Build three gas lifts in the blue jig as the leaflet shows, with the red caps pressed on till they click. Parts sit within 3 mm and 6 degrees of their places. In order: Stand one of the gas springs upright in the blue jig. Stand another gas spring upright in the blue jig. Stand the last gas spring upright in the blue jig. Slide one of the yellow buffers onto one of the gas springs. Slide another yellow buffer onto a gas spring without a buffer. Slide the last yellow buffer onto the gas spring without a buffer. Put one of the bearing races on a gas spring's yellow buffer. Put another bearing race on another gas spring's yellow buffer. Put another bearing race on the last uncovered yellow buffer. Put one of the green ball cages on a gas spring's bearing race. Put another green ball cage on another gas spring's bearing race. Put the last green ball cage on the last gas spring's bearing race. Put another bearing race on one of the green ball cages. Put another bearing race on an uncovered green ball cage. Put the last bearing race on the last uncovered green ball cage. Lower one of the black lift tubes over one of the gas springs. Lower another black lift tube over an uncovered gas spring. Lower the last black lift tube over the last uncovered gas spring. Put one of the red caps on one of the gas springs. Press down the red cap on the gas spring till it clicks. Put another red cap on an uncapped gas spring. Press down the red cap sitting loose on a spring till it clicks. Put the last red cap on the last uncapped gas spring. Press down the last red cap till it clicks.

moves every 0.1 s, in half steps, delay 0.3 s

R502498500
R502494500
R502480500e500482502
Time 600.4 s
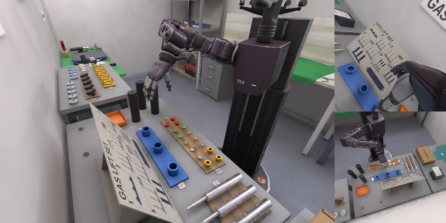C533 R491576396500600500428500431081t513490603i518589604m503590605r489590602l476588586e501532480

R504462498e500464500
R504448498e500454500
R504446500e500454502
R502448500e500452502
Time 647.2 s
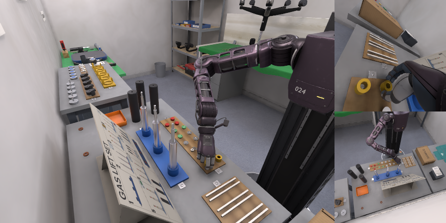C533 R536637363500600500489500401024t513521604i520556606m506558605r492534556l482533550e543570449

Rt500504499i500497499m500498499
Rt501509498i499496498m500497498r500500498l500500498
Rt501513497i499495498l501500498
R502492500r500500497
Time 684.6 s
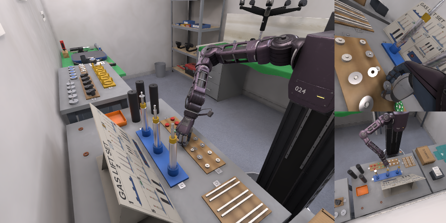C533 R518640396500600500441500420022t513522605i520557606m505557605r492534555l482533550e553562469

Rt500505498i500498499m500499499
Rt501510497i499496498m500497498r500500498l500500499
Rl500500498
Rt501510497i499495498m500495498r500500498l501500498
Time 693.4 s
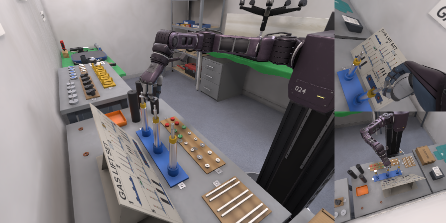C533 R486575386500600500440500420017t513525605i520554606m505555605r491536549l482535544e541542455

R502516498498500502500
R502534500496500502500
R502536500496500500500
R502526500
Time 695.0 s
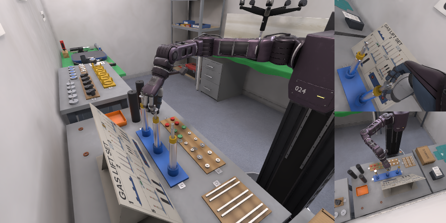C533 R486587386500600498440498420031t512518605i520561605m505562605r491535550l482534545e542548456

R502486500
R502462500l500500501
R510434496r500500502l500500501
R524412493500496500500
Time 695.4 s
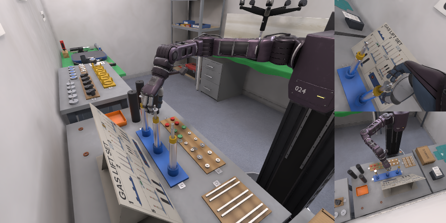C533 R486586386500600498440498420035t512516605i520563605m505563606r491535553l481534548e542547456

R546430488500494500500l501500501e508470512
R569484482502492500500r500499501
R577542483502492500500
R573578482500490500500
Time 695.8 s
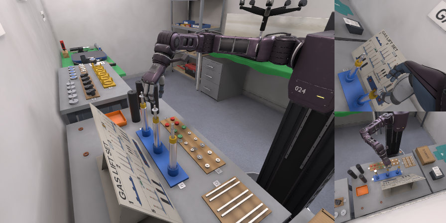C533 R490572384500600497441498419034t513516604i520563605m505563606r491535555l481534549e542542457

R567596482500492500500l500499501
R565600482502492498500
R563600482502492498500
R561602484500492500500
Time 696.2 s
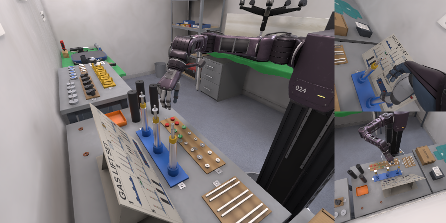C533 R504585381499600498446498416034t513516604i520563605m505563606r491534555l482533549e545546462

R561602484500492500500e504532502
R561600484500492500500
R559596484500492500500
R559592486502494500500
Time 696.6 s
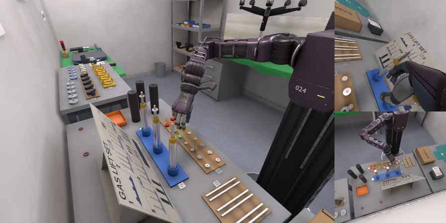C533 R518608378500600499451499413034t513516604i520563605m505563606r491534555l482533550e546553463

R548578488502496500500
R536558489500496500500
R522534493
hold
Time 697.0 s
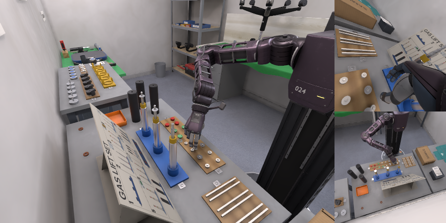C533 R527624375500600500455500411034t513516604i520563605m505563606r491534555l482533550e546562460

hold
hold
hold
R500500500
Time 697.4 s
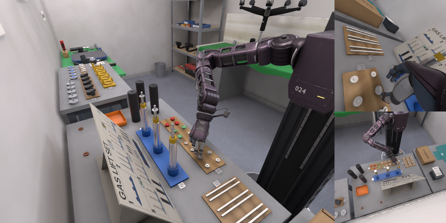C533 R530628375500600500456500410034t513516604i520563605m505563606r491534555l482533550e547565460

hold
R500500500
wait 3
R502512498
R502528498
R502542498
R502546498
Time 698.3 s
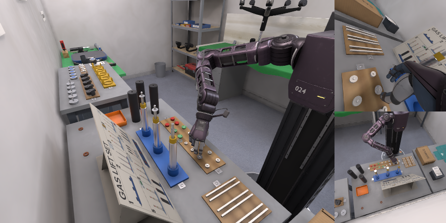C533 R530629375500600500456500410034t513516604i520563605m505563606r491534555l482533550e547565459

R502538498
R502524498t500505500i500495500m501494500
R502514500
Ri500495500m500494499
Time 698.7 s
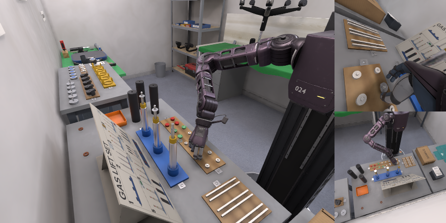C533 R530638374500600500456500410034t513516604i520563605m505563606r491534555l482533550e547569458

Rt500504500i500494500m500494499
Rt500504500i500495500m500494500
Rt500504500i500494500
Rt500499500i500494500m500501500
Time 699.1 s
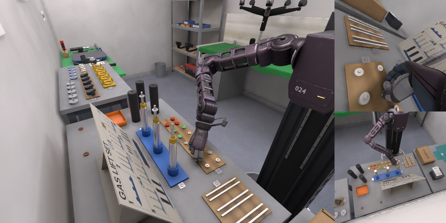C533 R530640375500600500456500410023t513521604i520557605m505556605r491534555l482533550e547570457

Ri500494500m500501499
Rt500504499i499498499m500496498
Rt500509498i499498498m500494498r500500498l501501498
R502490500t500506499i499499499m500495499l501500498
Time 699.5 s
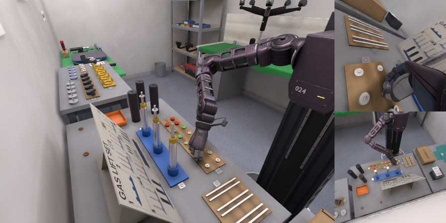C533 R530639374500600500456500410019t513521605i521551606m506555605r491534555l482533550e547570457

R502474498i499498499r500500497
R498450496t500505499i499497499m499495499l500500498
R496424496t500504499r500500498e490456508
R488404490t500504499m500498499r500500498l500500498
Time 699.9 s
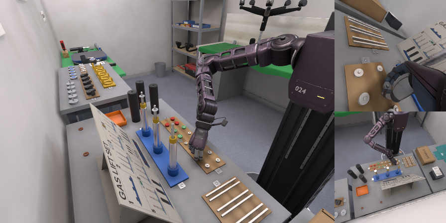C533 R530637374500600500456500410014t513525604i520551605m506552605r492534553l482533548e547569458

R482390485502498500500t500501501i501499501m500497501r500500503l500500503
R477384481t500501501i501499501
R473382479i500498501m500497501
R471382477t500503500i500496500m500495500
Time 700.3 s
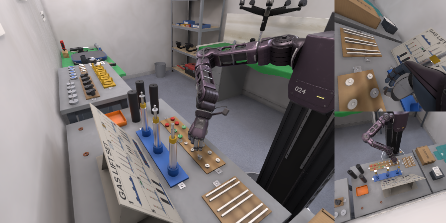C533 R527620373500600500456500410006t513529603i519549604m505548604r492533552l482533547e545560459

R471384477t500504500i500495500
R465386475500498500500i500495500e483448473
R455392468t500503500
R441408462500498500500t499504500
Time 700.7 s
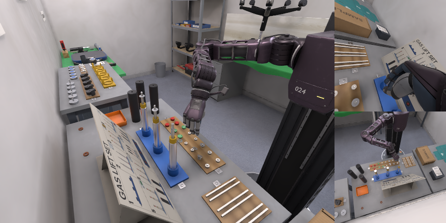C533 R521596369500600500456500410000t513531604i520545605m505543605r492534555l482533550e542551456

R429430456
R431458458t500501499i500498499m500499499
R445480466t501506498i499496499m500496499r500500499l500500499
R467494479t500504499i499497499m500497499r500500497l500500498
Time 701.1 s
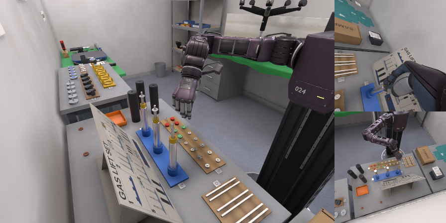C533 R508576361500600500458501409000t513534605i520543606m505542605r492534555l482533550e538542446

R486500492t500504499
Rl501500498
Rr500501498
hold
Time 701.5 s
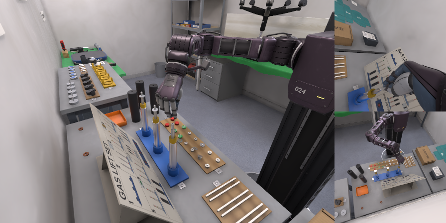C533 R502575357500600500458501409000t512534605i519540605m505541605r492534553l482533548e536542439

Rl500501499
hold
R504498498
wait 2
R520498515500496500500t501503499i501502501m500500499
R537500533498494500500t500495500i502509502m500509501r500500502l500500501
R556514554498492500500t500485500i501519501m501515500l500499502
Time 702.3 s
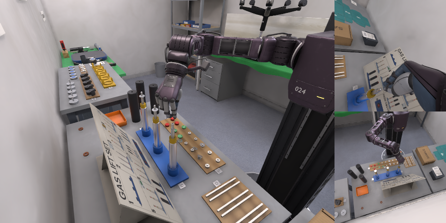C533 R502575357500600500458500409000t512534604i519540605m505541605r492535551l482534546e536542439

R566532564500490500500t500482500i501519500m500516500r500501503l500499503e531510581
R566554564502490500500i500515499m500514500r500500502
R562568558500490500500t500493500i499508499
R556582552500490498500
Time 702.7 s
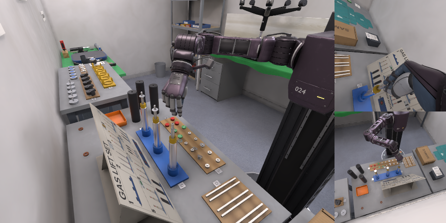C533 R509577365500600499461499408012t512526605i521551607m506551605r492535553l482534548e540544451

R548590548500488498500r500499501
R545596544502490500500
R543598541502490500500
R541598539500490500500
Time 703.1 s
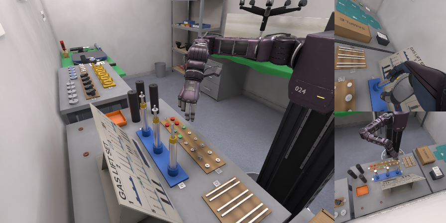C533 R522594378500600499469499405034t513516605i520562606m506562605r492534555l482533549e547549464

R539596539500490498500
R539592537500492500500
R535584533500492500500
R527564525500494500500
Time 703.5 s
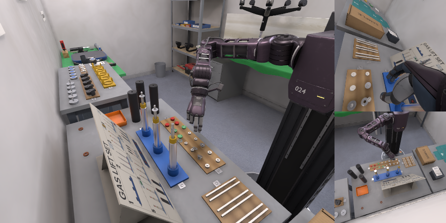C533 R530614386500600500476500403034t512516605i520562606m506562605r492534555l482533549e553555471

R519544517500496500500
R510522506
hold
R502500498
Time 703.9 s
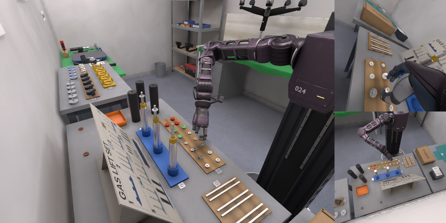C533 R535627392500600499480499402034t512516605i520562606m506562605r492534555l482533549e556558474

hold
hold
R500514500
R500530500502500500500
R502542498e490514486
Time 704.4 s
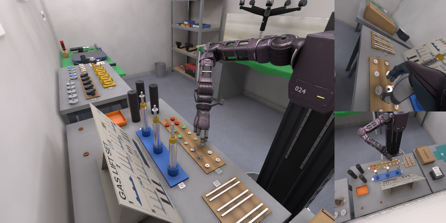C533 R536628392500600499480499402034t512516605i520562606m506562605r492534555l482533549e556558474

R502546496e490512488
R502536498
R502526500t500506500i500494500m500494500
R502514500
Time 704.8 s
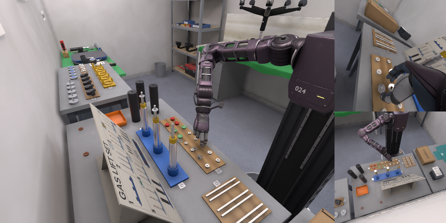C533 R536636392500600500480500402034t512516605i520562606m506562605r492534555l482533549e555561472

Ri500494500m500494500
Rt500505500i500493500m500494500
Rt500504500i500494500m500494500
Rt500504500i500493500m500494500
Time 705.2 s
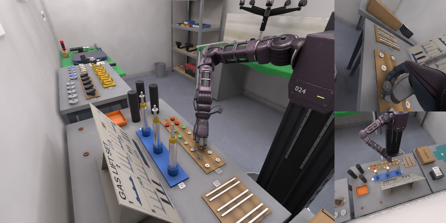C533 R536640392500600500480500402023t513521605i520557606m506557606r492534555l482533549e554563471

Rt500503499i500497499m500498499
R500500498t501508498i499496498m499497498r500500498l501500499
Rt501510497l501500498
R502500498t501511497i499495498m500495498r500500497
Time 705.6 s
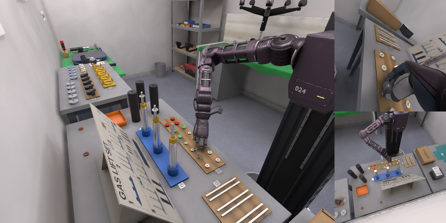C533 R536640392500600500480500402019t512522605i520552606m506553606r492534555l482533549e554563471

R502490498t500507499i500496500m500496499l500500498
R502476498m500495499r500500498l500500498
R498452496m500495498r500500498
R494430492i499498499r500501498l500501499
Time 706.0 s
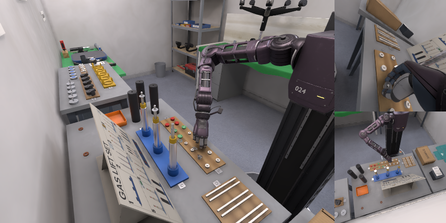C533 R536639392500600500480500402016t513524604i520551605m505554606r492534553l482533547e554562471

R485412481500504500500
R475402471500506500500
R467396463500508500500
R463396459500510500500
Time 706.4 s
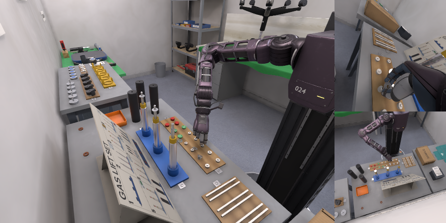C533 R535629391500600500480500402016t513523605i520550606m506553606r492534551l482534546e555558473

R461398457500510498500
R462398455500510500500
R460400455500510500500e467464461
R458402453500510500500e467466457
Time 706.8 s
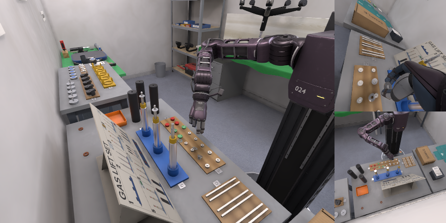C533 R528608384500600500474500403017t513523605i520551606m506553605r492535550l482534546e551553469

R452406448500510500500e464466447
R446414440500512500500
R442432436500512502500
R438452430500510502500
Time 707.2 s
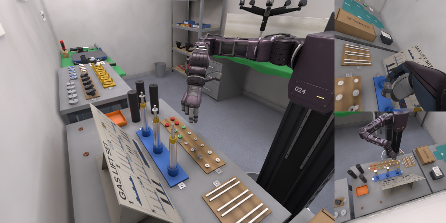C533 R519588375500600500467500405017t513523605i520551606m506553605r492535550l482534546e544546459

R442472438500508502500t500509498
R458488453500506502500i500497499r500501499l500500499
R475498471500504502500t500510497
Rm499495498r500501498
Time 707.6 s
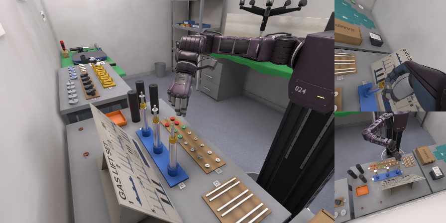C533 R507575362501600500460500408017t513523605i520551606m506553605r492535550l482534546e537542444

Rt500506499i500498500m499496499
R502500500t500506499m500495499r499500500
hold
R502502498
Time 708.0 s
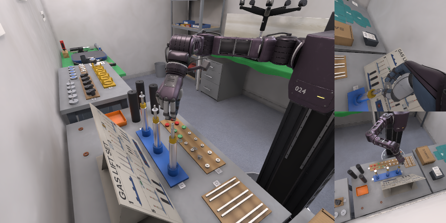C533 R502575357500600500458500409016t513524604i520551605m505554606r492536549l482534545e536542439

R504518498498500504500
R506534498496500506500
R504536500
R504528500
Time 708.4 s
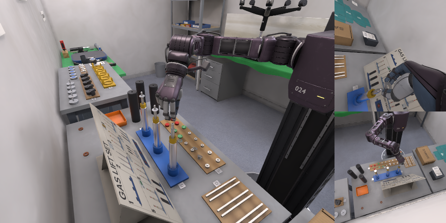C533 R502576357499600500458499409016t512523605i520551606m506553606r491535549l482534545e536543439

R502520498
R502520498e500502502
R502522498
R502520500t501505498i499499499m499496498r500500501l500500501
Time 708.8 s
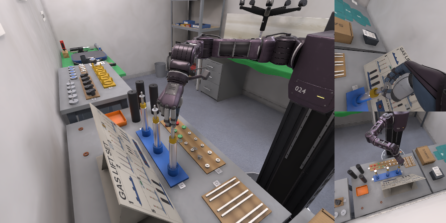C533 R502583357497600498458497409016t512523605i520551606m506553606r491535549l482534545e536546441

R504514500t500502500i500499500m500499500r500500501l500500501
Rt500499500i500501500m500501500r500500499l500500499
R502502500t500497500i500503500m501504500r500500499l500500499
R502500500t500495500i500505500m500505500
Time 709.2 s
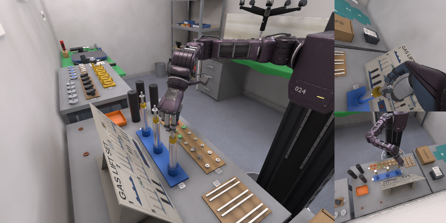C533 R502586357497600498458498409017t513523605i520551606m505553606r491535550l482534545e536547441

Rt500491499i500512499m500510499r500500502l500500501
Rt500495500i500510500m499507500r500500503l500500503
Rt500498500m500504500r500500503
Ri500502500m500500499r500500503
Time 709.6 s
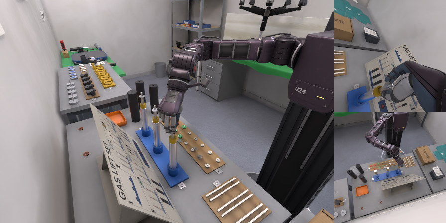C533 R502587357497600498458497409028t512518605i520556606m506559606r491535549l481534545e536547441

R502486498l501500501
R502464498l501500501
R504436498500502500500r500500501
R504412498500506500500l500500501
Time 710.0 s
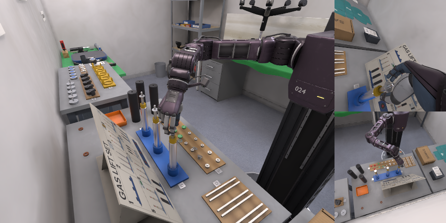C533 R502587357497600498458498409035t512515605i520563606m506563605r491535553l481534547e536547441

R508402512500510500500
R513414540500514500500r500499501
R520436571500518500500
R523462595500518500500e533484581
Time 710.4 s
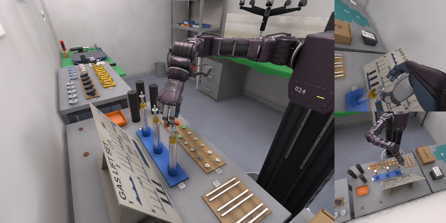C533 R502573357497600498456497410035t512516605i520563605m506562605r491535554l482534548e536540441

R526482605500518498500r500499501e543492592
R528494609500516498500
R528498609502516498500
R528498609502516498500
